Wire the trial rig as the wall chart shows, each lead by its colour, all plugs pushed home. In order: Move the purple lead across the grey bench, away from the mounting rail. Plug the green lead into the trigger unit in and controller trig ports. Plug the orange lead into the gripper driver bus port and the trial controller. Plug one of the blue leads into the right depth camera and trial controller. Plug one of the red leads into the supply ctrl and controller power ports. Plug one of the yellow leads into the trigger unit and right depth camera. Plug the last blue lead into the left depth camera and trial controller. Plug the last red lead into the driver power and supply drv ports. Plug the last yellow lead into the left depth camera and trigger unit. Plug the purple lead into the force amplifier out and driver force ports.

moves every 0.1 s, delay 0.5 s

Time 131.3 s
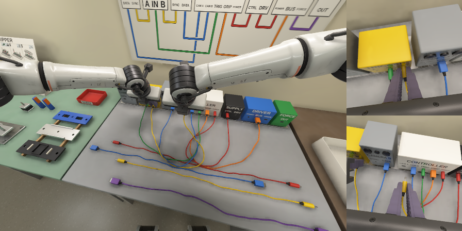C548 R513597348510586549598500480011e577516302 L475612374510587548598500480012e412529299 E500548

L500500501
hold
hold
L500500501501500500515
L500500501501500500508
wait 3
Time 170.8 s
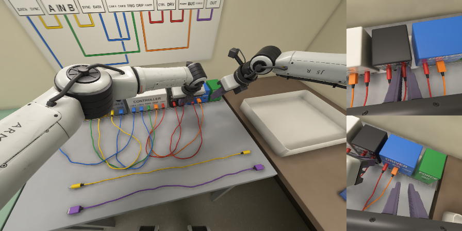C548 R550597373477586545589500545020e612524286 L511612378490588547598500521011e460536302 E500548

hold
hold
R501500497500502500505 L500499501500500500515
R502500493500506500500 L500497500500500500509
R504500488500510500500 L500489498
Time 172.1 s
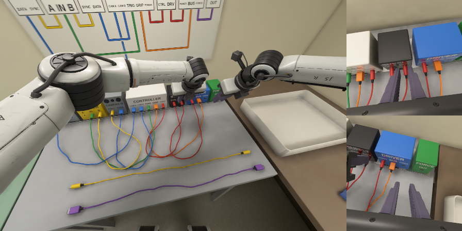C548 R553597366486586549596500527025e615522283 L510604375489586549597500522020e455530304 E500548

R509500479499518500500e495494503 L461500461499483501500
R508501479499518500500 L461500461499483500500
R508501478499518500500 L461500462499482500500
R508502478499518500500 L461500462498482501500
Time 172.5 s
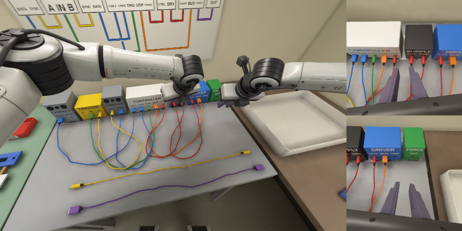C548 R556597357500586551600501500025e617521281 L497598360480586547591499541025e442522304 E500548

R508503478499518500500 L462499461498482501500
R508504478500518500500 L461499461499482501500
R508505479500518499500 L461500462499482501500
R508506479499518499500 L461502462499482501500e474497491
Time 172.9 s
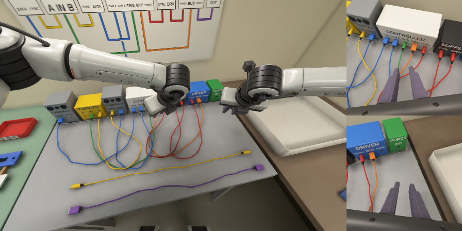C548 R560597346515586549595501469025e616519282 L478598342468586539576498565025e427519302 E500548

R508507479499517500500 L461503462499483501500e477490489
R508507479500517500500 L462506462499483500500e476491487
R508508480500518500500 L463508462499482500500e475500487
R507509481499518500500 L462511462499482501500e471505486
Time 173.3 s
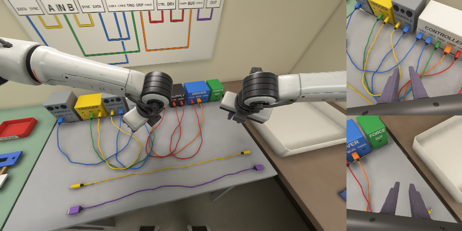C548 R564598337526586543585501447025e614519283 L464597327460586531559499581025e419518300 E500548

R507510481499518500500 L462514463499483501500
R507511480500518500500 L464515464499483500500
R507511481500518500500 L465516465499483500500
R506511482499517500500 L468515469499485501500
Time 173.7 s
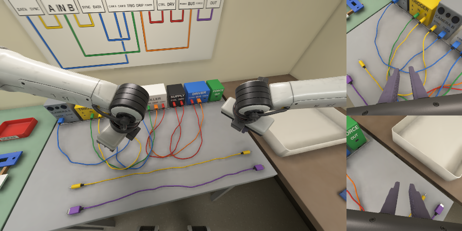C548 R567601328537586535568501427025e612521286 L447598311454586520537499593025e408515295 E500548

R506510485500515500500 L474512473499487501500
R505508489500511500500 L482508482500491500500
R503506493500507500500 L489505489500495500500
L495503495
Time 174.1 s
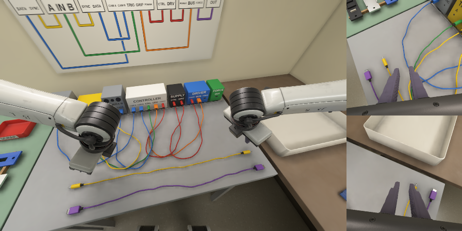C548 R571605320545586523545501411025e610524288 L431604294450587507511499599025e394519288 E500548

R500501499499501500500
hold
hold
R502506501 L499505500500497500500
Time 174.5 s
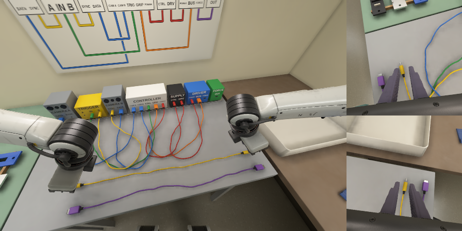C548 R573610313549587512523500403025e610528288 L419609282450587496491499600025e383524278 E500548

R505513502 L497512499500494500500
R505518502500501500500e499506501 L496517499500493500500
R504518501e498504502 L497518499500494500500
R502515500e499507501 L498517499
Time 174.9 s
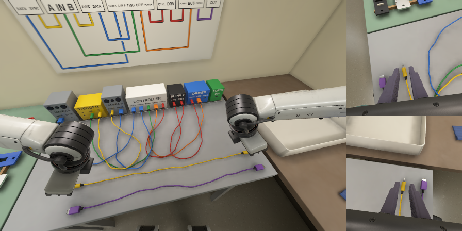C548 R573610312549587510521500402025e610528289 L418610281450586496490500600025e383524278 E500548

R501512500e499506501 L500513500500499499500
L501507500
R499501500 L500502500500500500500
hold
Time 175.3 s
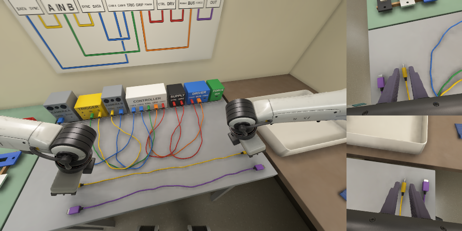C548 R575615313549587510520500402025e610530289 L417614281450586492483500599025e382527278 E500548

R500500500500500500475 L500500500500500500475
hold
hold
hold
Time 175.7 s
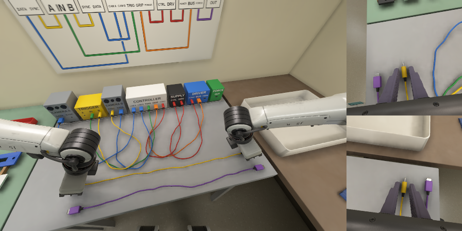C548 R576620313549587510520500402025e609532289 L417620281451587490480500598025e383529278 E500548

hold
hold
hold
hold
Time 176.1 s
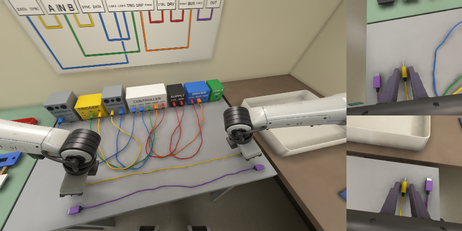C548 R575620313549587510520500402025e609532289 L417620281451587490480500598022e383530279 E500548

R499497500500498500500 L502493502500504500500
R498494500500496500500 L504486504500508500500
R497491499501495500500 L507479507500513500500
R496488499500493500500 L509474510500516500500e507483504
R496485500500491500500 L511473513500518500500e510480505
R495483500500491500500 L513476517500518500500
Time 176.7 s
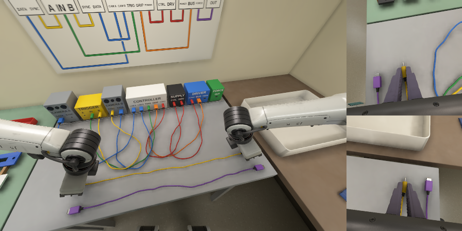C548 R575620313549587510520500402012e609532289 L417620281451587490481500598011e383529279 E500548

R494483501500490500500 L515481521500518500500
R493483502500489500500 L516485525500518501500
R493483504500489500500 L517489527500519501500
R493484506499490499500 L517492527500519500500
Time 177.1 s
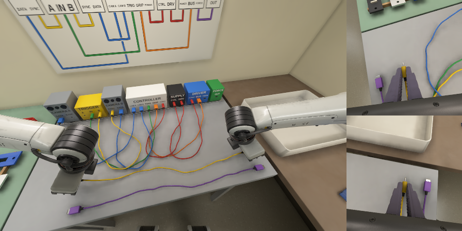C548 R574616313548587514528500404012e610530289 L420612284450587499499500600011e384524279 E500548

R492486509500490499500 L517494528501519499500
R491487511500489500500 L517494528501519499500
R492488512500489500500 L517493528500518500500
R492489513500489500500 L517493528500518500500
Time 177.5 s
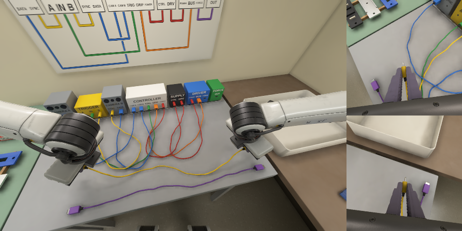C548 R571608313544587523545501411012e611524287 L427602294452586515530500595011e390517283 E500548

R491491514500489500500 L517494528500519500500
R491491514500489501500 L517494528501519499500e502493499
R492492515501489501500 L518493528501518499500
R492492515501490500500 L518493528501519500500
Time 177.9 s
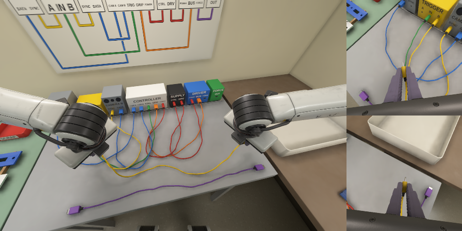C548 R568602317541586529557500418012e611522286 L434599305457586527553500585011e392515285 E500548

R492492515500490500500 L517493528500519500500
R492492515500490500500 L516493527500518500500
R494493513500491500500 L515494524500516500500
R494494511501492500500 L513495521501514499500
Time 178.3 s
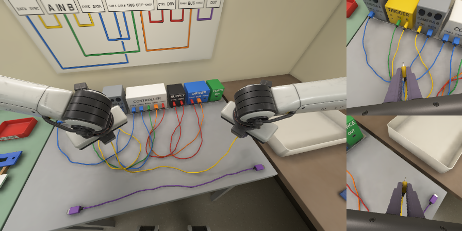C548 R564598323535587536572500430012e612519285 L442596319468586539577500564011e394512285 E500548

R495495508501493500500 L508496515501510499500
R496496506500495500500 L504498508500505500500
R498497504 L503499504500503500500
R499499502500499500500 L503500503500502500500
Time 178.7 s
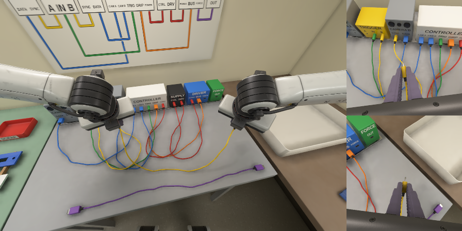C548 R560594330529586541581500442012e612517285 L449594331479587546592501540011e394511285 E500548

R500500501500499500500 L501500502500501500500
R500500500
hold
hold
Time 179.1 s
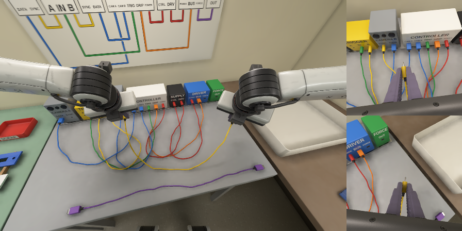C548 R558592333525586544586500449012e612517285 L453592337486587548596500528011e393512285 E500548

hold
B500500503
B500500511
B501500522
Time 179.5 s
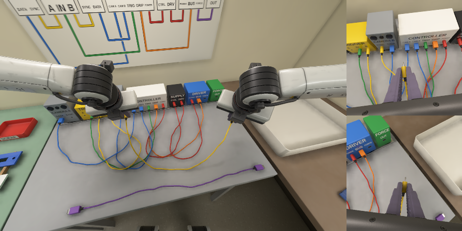C548 R558592333525586544587500450012e612517285 L453592338487586548596500527011e393512285 E500548

L499500499 B502500534
R499500501 B503500545
L499500500 B503500554
R499500500 L499500500 B504500562
B504500568
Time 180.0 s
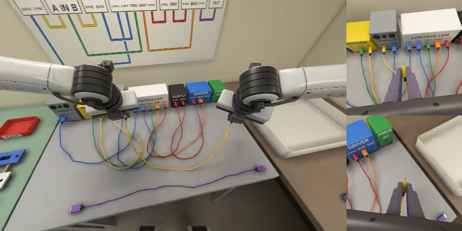C548 R558592334525586544587500450012e612517285 L453592338486586548596500527011e393512285 E500548

R499500500 B504501572
B504501575
B505500576
B505500575
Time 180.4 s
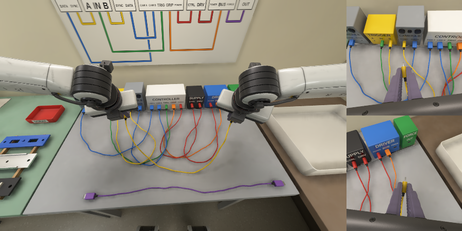C548 R558592334525586544587500450012e612517285 L453592337487586548596500527011e393512284 E500548

L500500500 B504500572
B503500567
B503500560
B503500552
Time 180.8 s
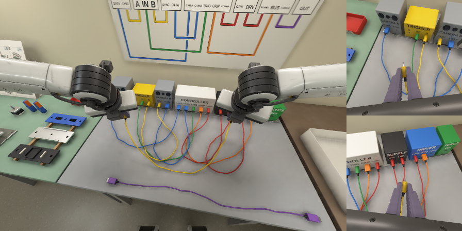C548 R558592334525586544587500450012e612517285 L453592337487586548596500527011e393512284 E500548

B503500543
R501500500 L501500500 B502500533
B501500521
B501500510
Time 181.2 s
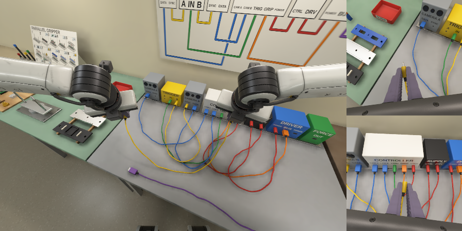C548 R558592334525586544587500450012e613517282 L453592337487586548596500527011e395512287 E500548

R501500499 L501499500
L501500501
hold
hold
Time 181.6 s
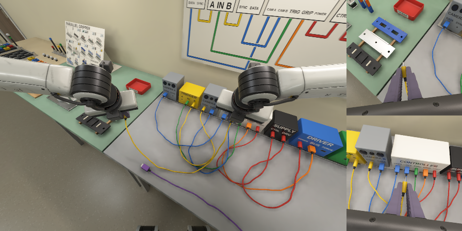C548 R558592334525586544587500450012e612517285 L453592337487586548596500527011e393512284 E500548

hold
R496501502 L504501504500503500500
R492501505 L510501509500506500500
R488502508 L517502517500510500500
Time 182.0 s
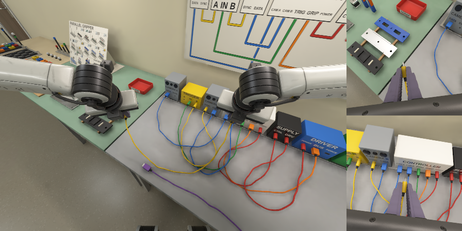C548 R558592333525586544587500450012e612517285 L453592338486586548596500527011e393512285 E500548

R484503511 L524503523500514500500
R479504514 L529503527500517500500
R475504516 L531503529501518499500
R473504517 L531504529501519499500
R473504518 L531504529501519499500
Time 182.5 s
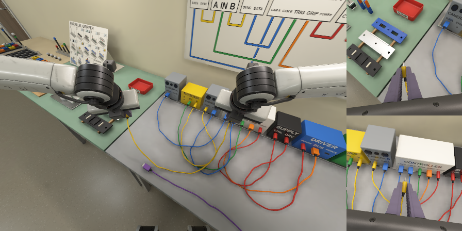C548 R556593335525586544587500450012e609517287 L456593340489587549598500521011e395512286 E500548

R473505518 L531503530501519499500
R474504517500500501500 L531504530500519500500
R477504515 L531504530500519500500
R481503513 L531506529501518499500
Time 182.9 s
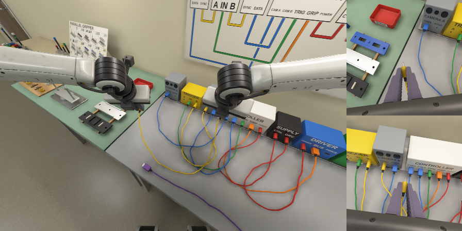C548 R546594341525586543587500450012e598518295 L469594353502587550600500495011e402515292 E500548

R486502509 L528514527501514499500
R490501506 L523524525501509500500
R494501504 L517530522501505500500
R496501503 L512531519
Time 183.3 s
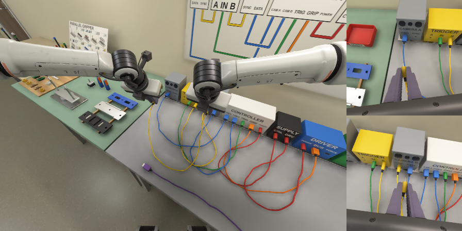C548 R536596348525587543586500450012e589519299 L480596364515587547595500470011e408518296 E500548

L510522517
L510511515
L506504509
hold
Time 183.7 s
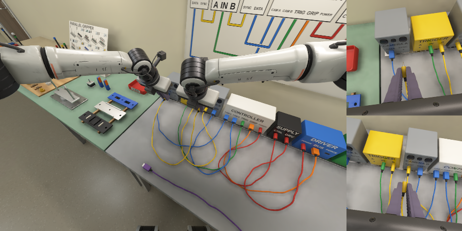C548 R529597352525587543586500450012e582521302 L492602376524587543587500450011e419526301 E500548

hold
hold
hold
L500500502
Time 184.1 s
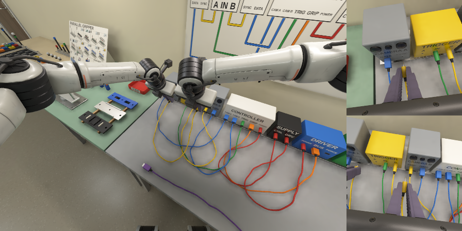C548 R528597353525587543587500450012e581521302 L498612385525587543586500449011e430535304 E500548

L501500503
L502501504
L503500504
L503500504
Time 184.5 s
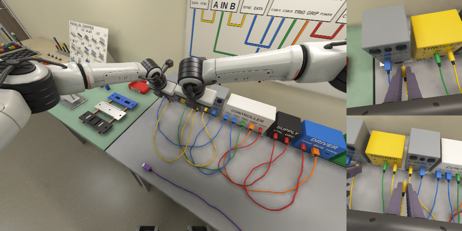C548 R528597353525587543587500450012e581521302 L498612385525586543586500449011e430535304 E500548

L502500504
L502500504
L503500505
L502500505
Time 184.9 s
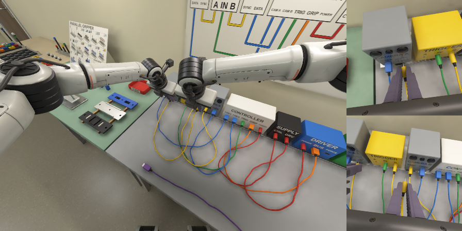C548 R528597353525587543587500450012e581521302 L498612386525587543586500449011e431535304 E500548

L503500506
L503500506
L503500506
L504500508
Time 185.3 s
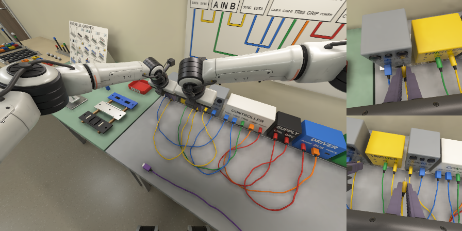C548 R528597353525587543587500450012e581521302 L499612388525587543586500449011e433536304 E500548

L504500509
L504500509
L504500508
L505500510
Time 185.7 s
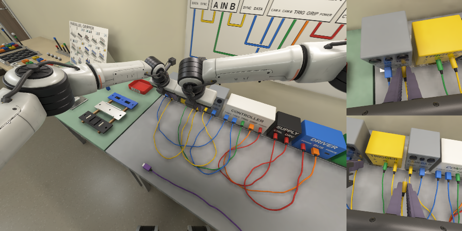C548 R528597353525587543587500450012e581521302 L500612389525587542586500449011e436537305 E500548

L500501501501500500500
L500500501502500499500
hold
L501500502
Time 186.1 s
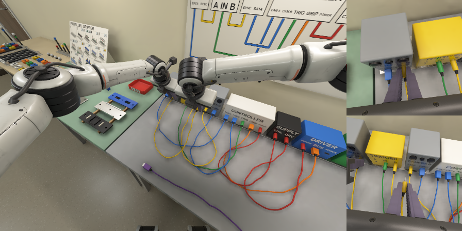C548 R528597353525587543587500450012e581521303 L501612391525588541586500449011e440538305 E500548

hold
hold
L501500501502500499500
hold
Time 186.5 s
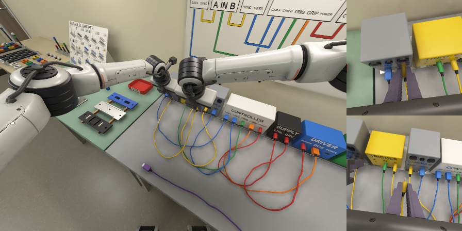C548 R528597353525587543587500450012e581521302 L501612390525587542586500449011e438537305 E500548

L500499501
hold
hold
L500499501500500500514
L500499501500500500509
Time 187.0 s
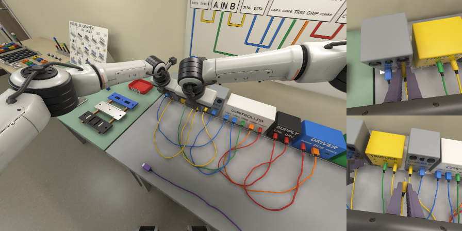C548 R528597353525587543587500450012e581521302 L501612390525587543586500449011e437537305 E500548

hold
hold
hold
hold
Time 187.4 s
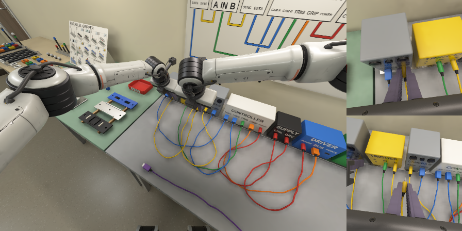C548 R528597353525587543587500450012e581521302 L501612390525587543586500449011e437537305 E500548

L500499499
L499490497
L496479495
L488472488
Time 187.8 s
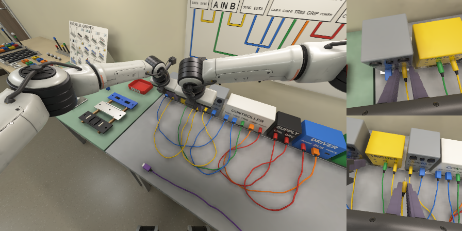C548 R528597353525587543587500450012e581521302 L501612390525587543586500449020e437537305 E500548

L480471479
L470481472
R499500501 L463493468
R492500505 L460498466
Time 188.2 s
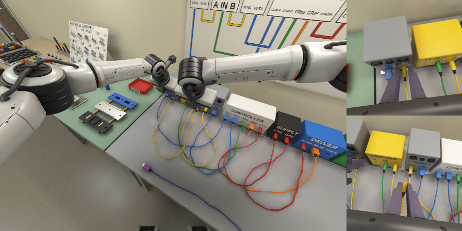C548 R528597353525587543587500450012e581521302 L500609389525587543586500449020e436536305 E500548

R484500509 L459499465
R475500515 L459499465499499500500
R467500521 L460499466
R462501524 L461500467499500500500
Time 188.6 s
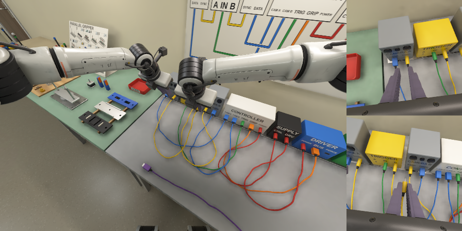C548 R528597353525587543587500450012e581521302 L490599380525586544586501449020e421527302 E500548

R463504526501500500500 L463499469e465496469
R474515524 L470500474
R488527521 L479500481
R500530520 L487501489
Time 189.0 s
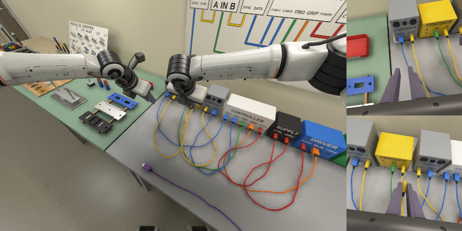C548 R518597360525587543586500449012e569523304 L470598363525586544587500450020e395523289 E500548

R507527518 L493500494
R510518516
R509508514
R506503509
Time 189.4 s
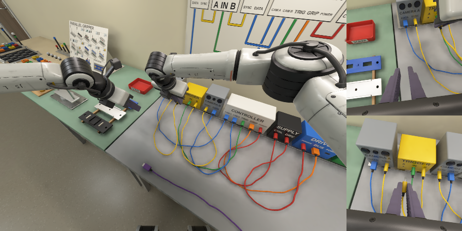C548 R506604370526587542586499449012e553529305 L458597352526586544586500450020e383522277 E500548

hold
hold
hold
R500499500
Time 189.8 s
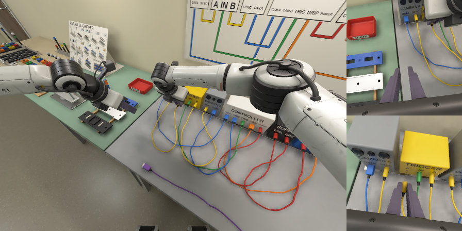C548 R509612376525587543586500449012e551535305 L456597350525586544586500450020e381523275 E500548

R501499501
R502499502
R502499504
R502500504
R502500504
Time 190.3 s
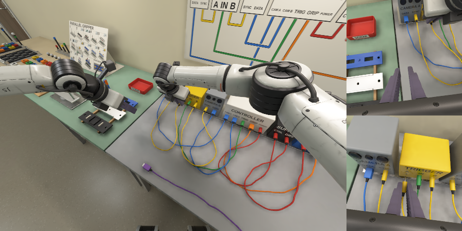C548 R510612378525587543586500450012e551535305 L456597350525586543586500450020e381522275 E500548

R503500504
R503500504
R503500505
R502499506
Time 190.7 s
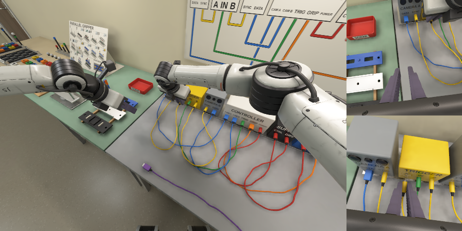C548 R511612379525587543586500449012e551535305 L456597350525586543586500450020e381522275 E500548

R503499506
R503499506
R503499507
R504499508
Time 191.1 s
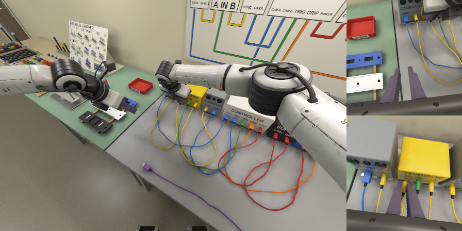C548 R512612380525587543586500449012e551536305 L456597350525586543586500450020e381522275 E500548

R505499509
R506499511
R506499511
R506499511
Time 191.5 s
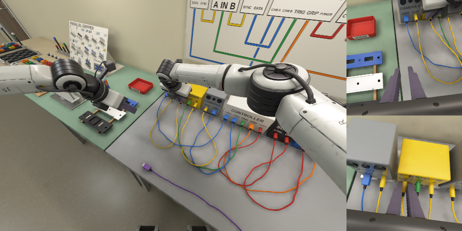C548 R513612382525587542586500449012e551536305 L456597350525586543586500450020e381522276 E500548

R507499513
R500501501501500500500
R500500501502500500500
hold
